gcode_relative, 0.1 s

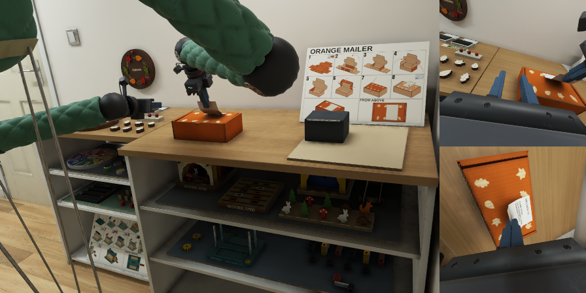R 771 -81 125, 37 2 -93, 93 6 37, 0. L 681 86 138, 97 9 -21, 10 -100 2, 31. Base. Camera -278 -783 400, 80 51 -33, 50 -86 -9

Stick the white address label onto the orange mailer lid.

T1 G91 G1 X-1.3 Y0.0 Z-3.1 A0.0 B0.0 C0.2 S32.0
